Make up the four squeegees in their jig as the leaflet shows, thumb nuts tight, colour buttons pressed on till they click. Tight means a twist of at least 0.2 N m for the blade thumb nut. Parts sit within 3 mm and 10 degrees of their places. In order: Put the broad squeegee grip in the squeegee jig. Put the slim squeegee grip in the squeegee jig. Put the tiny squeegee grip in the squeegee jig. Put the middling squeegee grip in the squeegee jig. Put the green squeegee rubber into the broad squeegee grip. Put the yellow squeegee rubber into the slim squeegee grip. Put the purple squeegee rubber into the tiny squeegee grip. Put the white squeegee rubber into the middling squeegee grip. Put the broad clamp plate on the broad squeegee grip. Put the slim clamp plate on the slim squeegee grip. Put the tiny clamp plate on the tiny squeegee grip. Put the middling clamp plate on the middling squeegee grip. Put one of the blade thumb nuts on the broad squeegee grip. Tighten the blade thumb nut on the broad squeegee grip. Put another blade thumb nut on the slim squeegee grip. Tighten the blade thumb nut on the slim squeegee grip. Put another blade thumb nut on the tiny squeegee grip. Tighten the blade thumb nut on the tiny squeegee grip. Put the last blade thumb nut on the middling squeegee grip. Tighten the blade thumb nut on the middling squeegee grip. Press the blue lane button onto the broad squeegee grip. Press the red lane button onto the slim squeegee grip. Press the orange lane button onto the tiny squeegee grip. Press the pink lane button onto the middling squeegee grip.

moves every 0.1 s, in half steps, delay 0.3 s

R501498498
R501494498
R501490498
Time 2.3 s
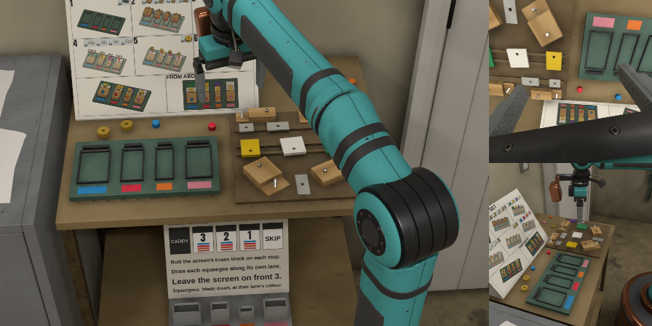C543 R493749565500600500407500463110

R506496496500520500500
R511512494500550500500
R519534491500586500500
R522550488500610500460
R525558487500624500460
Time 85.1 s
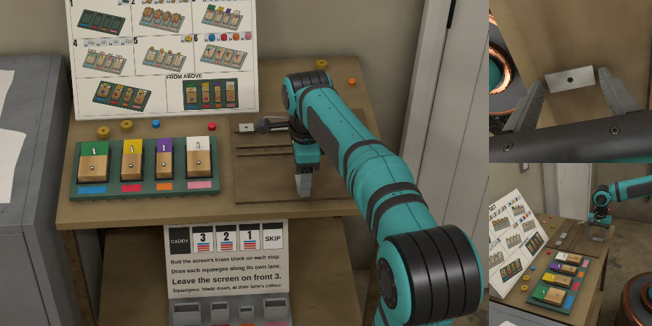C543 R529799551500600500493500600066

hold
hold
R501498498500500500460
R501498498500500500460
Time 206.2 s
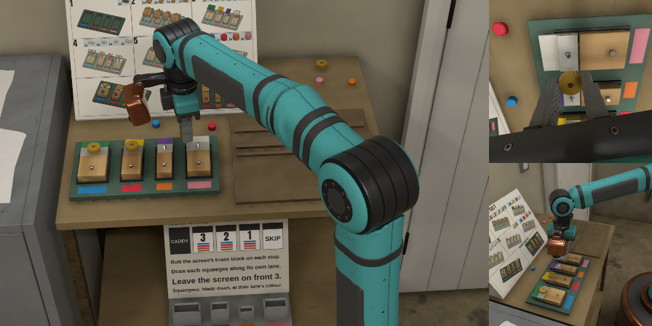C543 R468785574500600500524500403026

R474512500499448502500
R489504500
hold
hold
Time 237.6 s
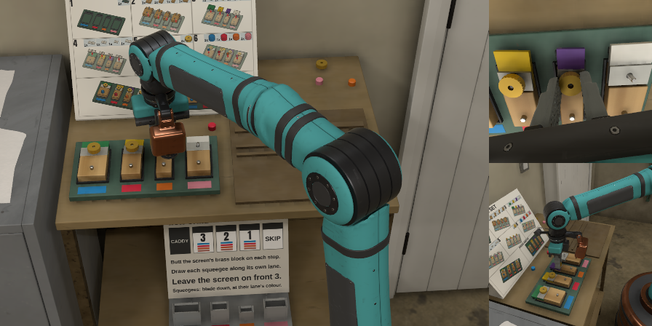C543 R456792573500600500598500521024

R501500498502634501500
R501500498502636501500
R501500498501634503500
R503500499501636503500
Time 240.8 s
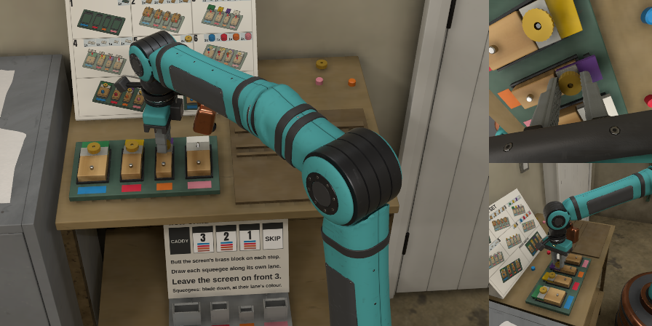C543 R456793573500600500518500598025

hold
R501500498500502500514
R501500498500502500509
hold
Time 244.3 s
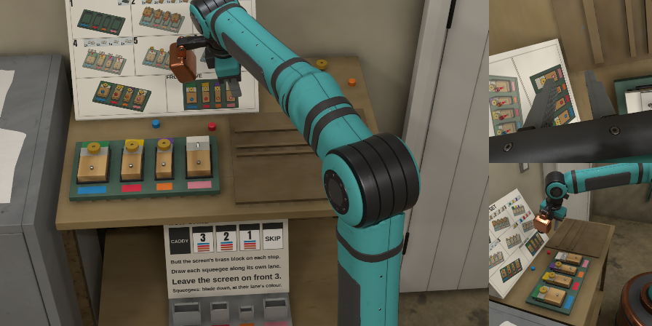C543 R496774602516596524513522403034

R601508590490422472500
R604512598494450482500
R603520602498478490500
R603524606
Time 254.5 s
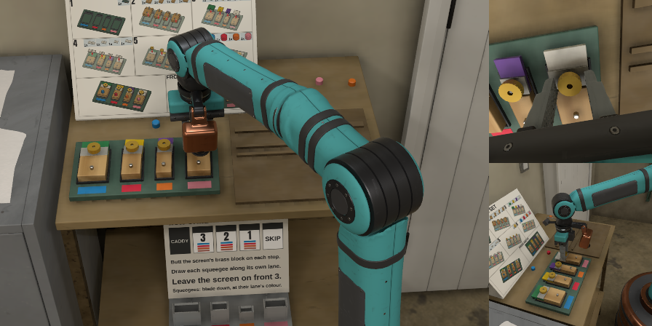C543 R474792575500600500599500513034

hold
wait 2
R503498499500524500500
R503498499500568500500
R503498499500610500500
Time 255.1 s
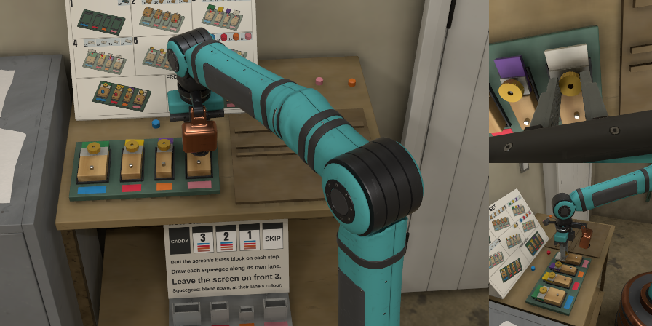C543 R474792575500600500599500513024

R501498498500632500500
R501498498502636501500
R501500498502636501500
R503500499502636501500
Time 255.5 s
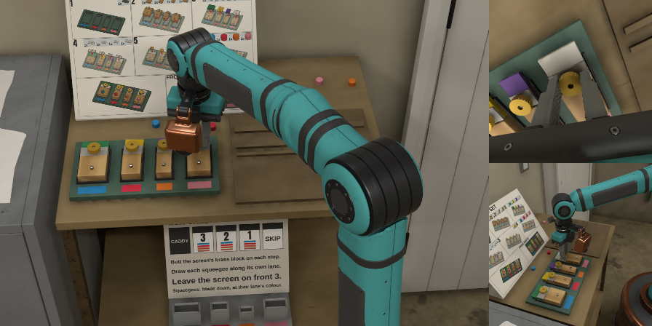C543 R474792575500600500596500471024

R503500499502636501500
R502500501502636501500
R502500501502636501500
R500500500502636501500
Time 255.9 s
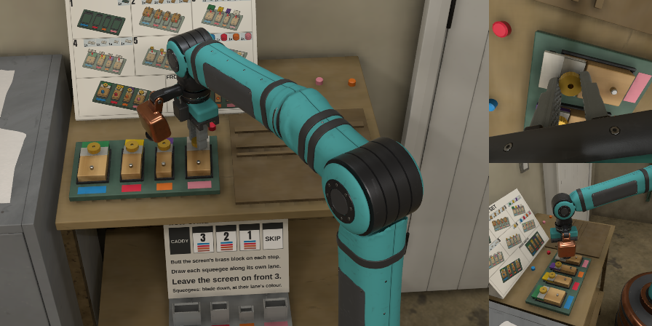C543 R474792575500600500543500410024

R500500500502636501500
R500500500502636501500
R502500501502638501500
R502500501503638499500
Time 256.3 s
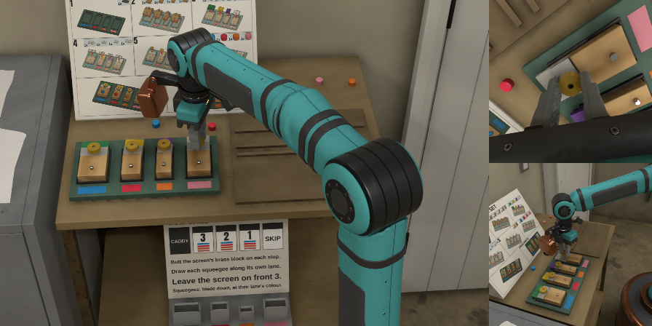C543 R474792575500600499462499407024

R502500501501636498500
R502500501501636498500
R502500501501636498500
R502500501503636499500
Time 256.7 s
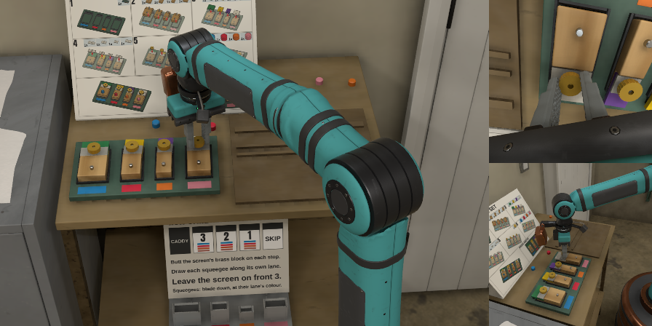C543 R474792574500600500406500466024

R502500501503636499500
R502500501501636498500
R502500501500636500500
R504500502500636500500
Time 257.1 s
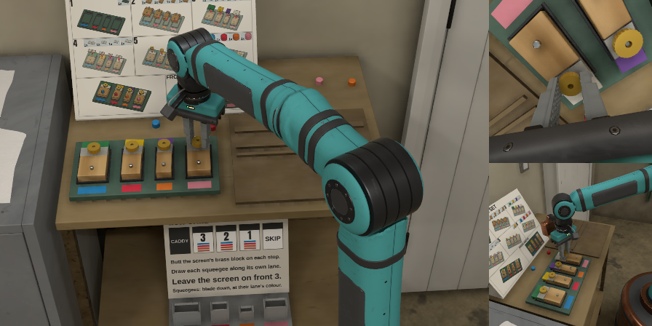C543 R474792574500600500411500546024

R504500500500636500500
R503500499500638500500
R503500499500630500500
R503500499500612500500
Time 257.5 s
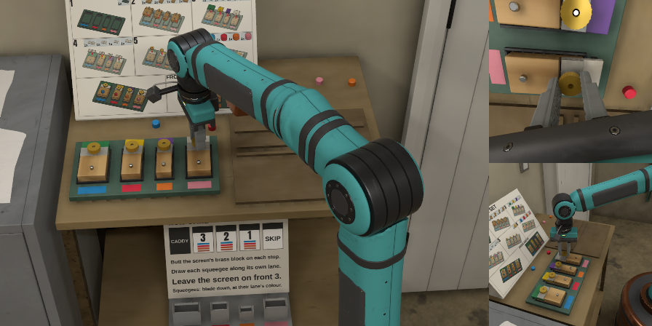C543 R474792575499600500474500597024

R503500499498584499500
R503500499498548499500
hold
R503500499500504500500
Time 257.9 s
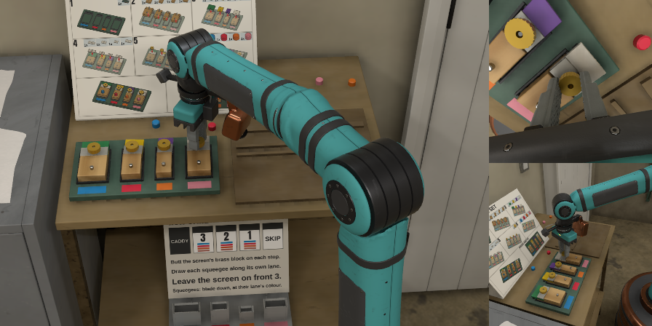C543 R474792575500600501547500588024

hold
hold
R503500499500498500515
R503500499500498500510
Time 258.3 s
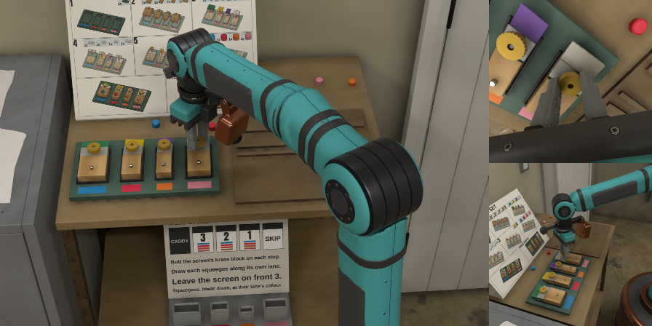C543 R474792575500600500560500580024

hold
hold
R501496498500482500500
R501496498500440500500
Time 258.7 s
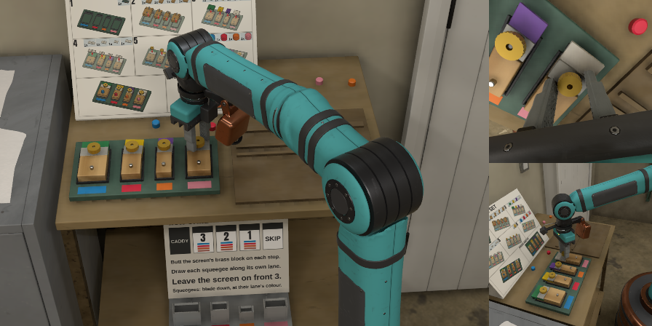C543 R474792575500600500560500580034

R501496498500398500500
R503498499500370500500
R503498499500364500500
R501498498500362500500
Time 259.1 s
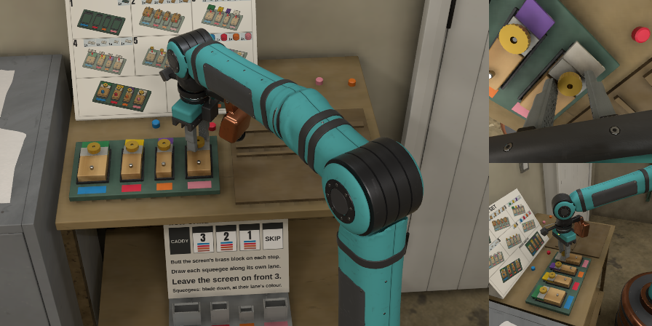C543 R474792575500600500543500590034

R501498498502364501500
R501496498502364501500
R501496498502364501500
R501496498500364500500
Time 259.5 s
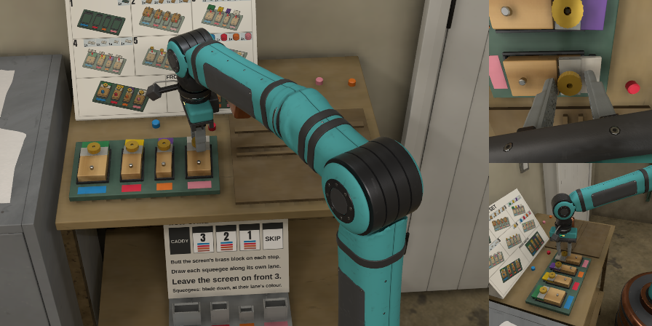C543 R474792575500600500463501593034

R501498498500362500500
R503498499500362500500
R503498499500364500500
R501498498500364500500
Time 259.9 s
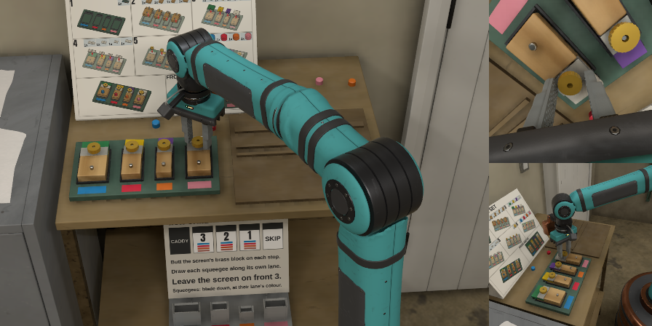C543 R474792575500600500406500535034

R501498498500364500500
R501498498499364502500
R503496499499364502500
R501496498499364502500
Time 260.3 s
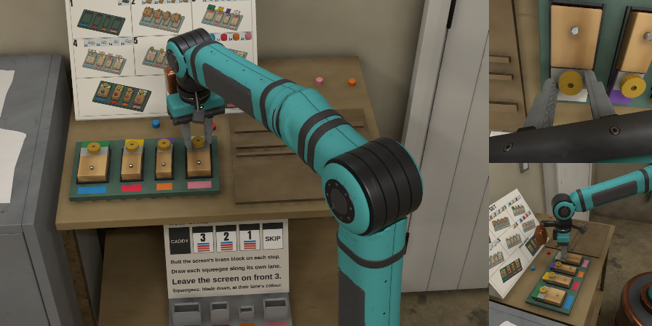C543 R474792575501600500411501454034

R501496498500362500500
R501498498500362500500
R501498498500364500500
R501498498500364500500
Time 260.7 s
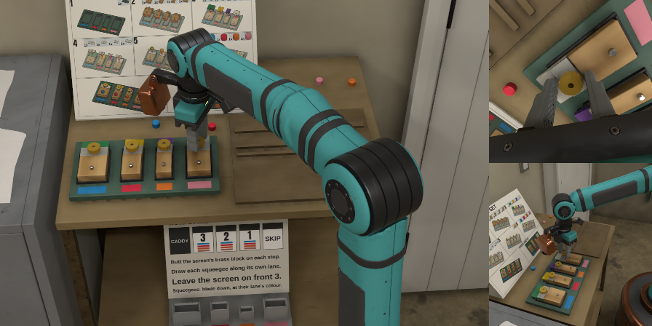C543 R474792575500600500474500403034

R501498498500364500500
R502498501500364500500
R502498501500364500500
R502496501500368500500
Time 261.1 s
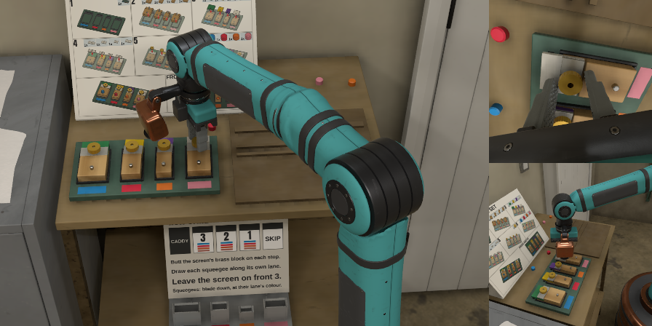C543 R474792575500600500554500416034

R501496498500384500500
R501496498500408500500
R501498498500446500500
R501498498501476498500
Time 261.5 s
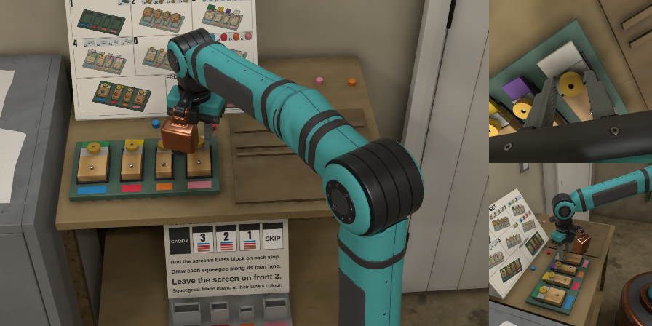C543 R474792575500600500596500473034

hold
hold
hold
R503498499500500500466
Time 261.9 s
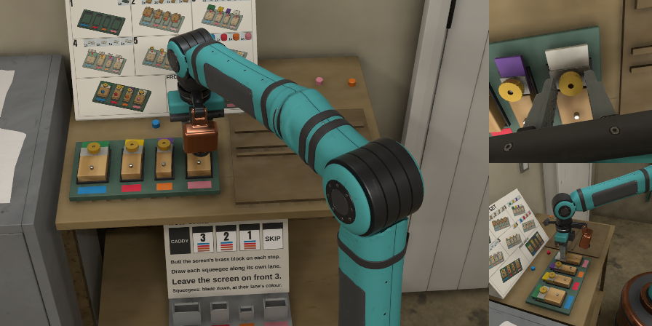C543 R474792575500600500599500514034

hold
hold
R501498498
R501498498500510500500
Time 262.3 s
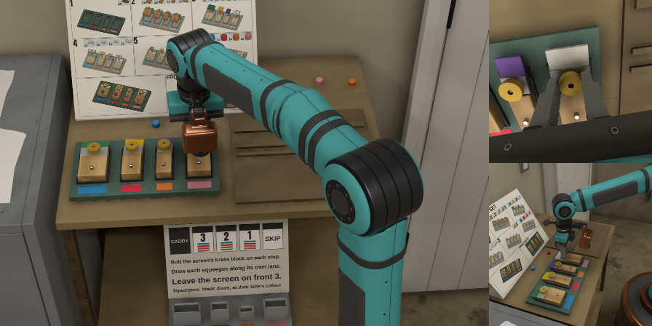C543 R474792575500600501599500515024

R501498498500550500500
R501498498500596500500
R501500498499626502500
R501500498499636502500
R503500499499636502500
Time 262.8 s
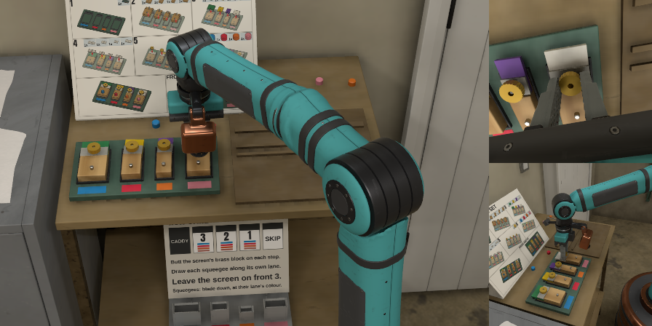C543 R474792575500600500599500512024

R501500498500638500500
R501500498502636501500
R501500498502636501500
R501500498501636503500
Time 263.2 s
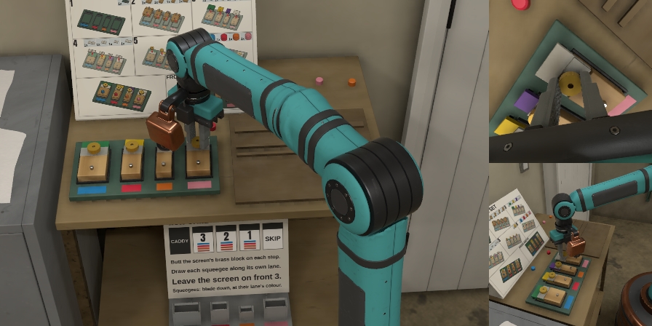C543 R474792575500600500575500434024

R500500500501638503500
R500500500502638501500
R500500500502636501500
R502500501502636501500
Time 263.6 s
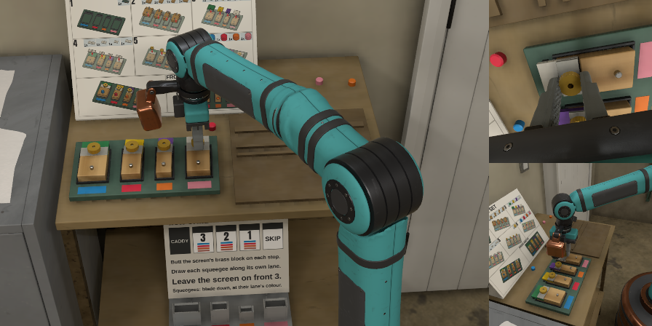C543 R474792575500600500502500400024

R502500501502636501500
R502500501502638501500
R502500501502638501500
R502500501503638499500
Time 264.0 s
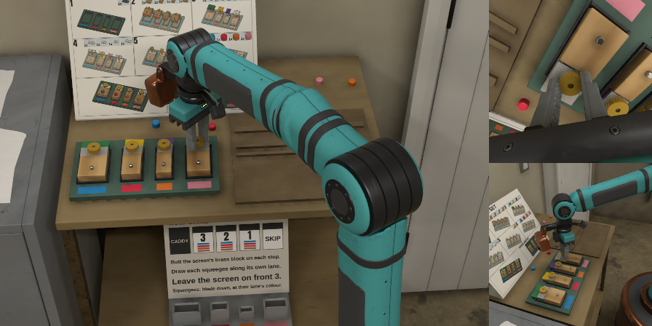C543 R474792575500600500427500432024

R502500501501636498500
R502500501501636498500
R502500501500636500500
R502500501500636500500
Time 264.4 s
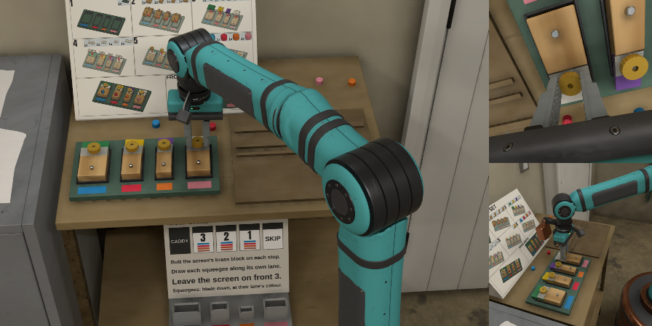C543 R474792574500600500400500498024

R502500501500636500500
R503500499501638498500
R503500499501638498500
R503500499500636500500
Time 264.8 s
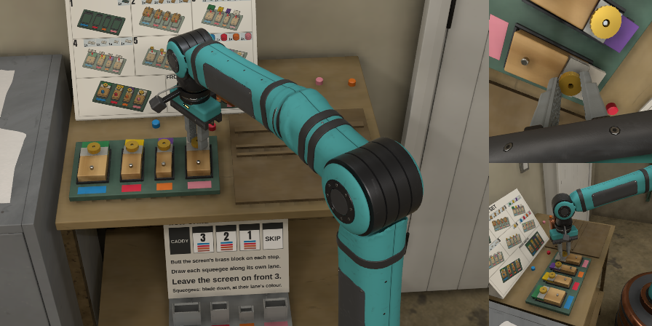C543 R474792575499600500439500579024

R503500499500618500500
R503500499500598500500
R503500499500562500500
hold
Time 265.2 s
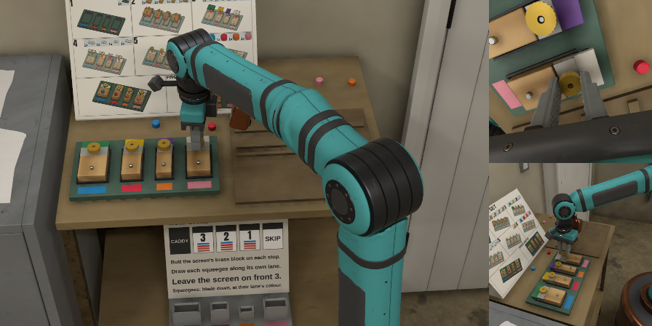C543 R474792575500600500508500600024

hold
hold
R503500499500498500514
R503500499500498500510
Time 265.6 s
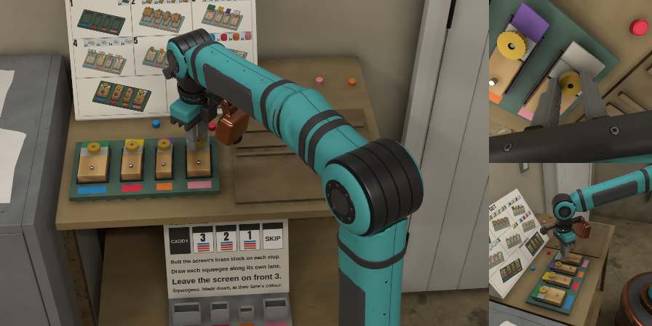C543 R474792575500600500559500581024

hold
R501498498500500500500
R501498498500496500500
R501498498500458500500
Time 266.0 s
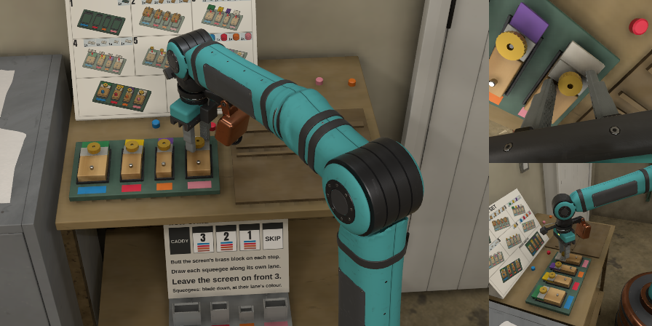C543 R474792575500600500560500580038

R501498498500412500500
R501496498500378500500
R501496498500366500500
R503496499500364500500
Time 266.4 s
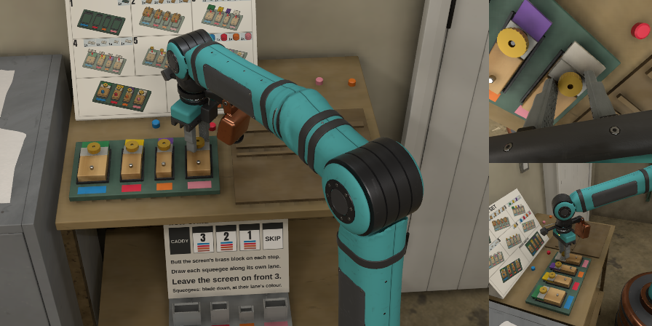C543 R474792575500600500549500587034

R503498499500362500500
R503498499502362501500
R501498498502364501500
R501496498502364501500
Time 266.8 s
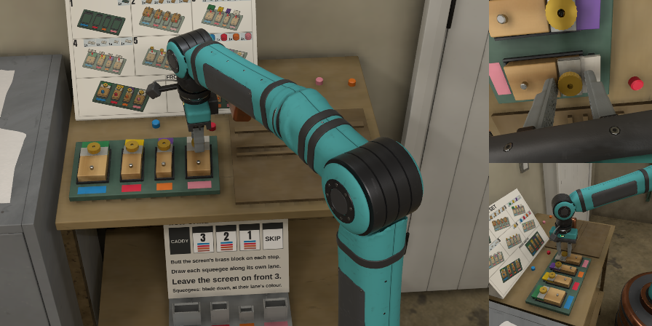C543 R474792575500600500481500598034

R501496498500364500500
R500498500500362500500
R501498498500364500500
R501498498500364500500
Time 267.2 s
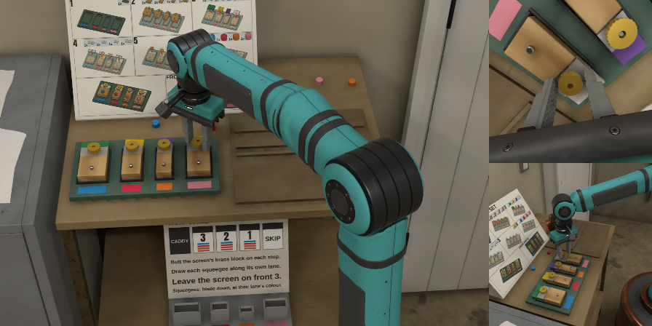C543 R474792575500600500415500552034

R503496499500364500500
R503498499500362500500
R503498499499364502500
R501498498499364502500
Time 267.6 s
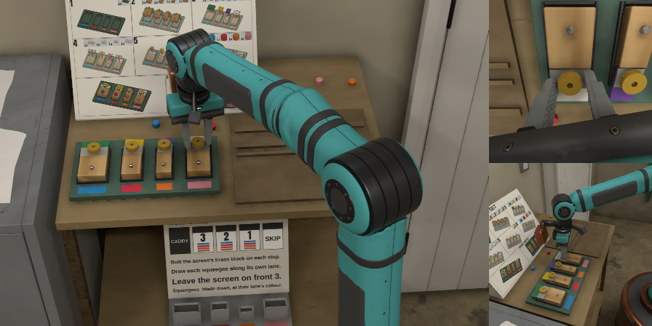C543 R474792575501600500407500462034

R501496498499364502500
R501496498500362500500
R503498499500364500500
R503498499500364500500
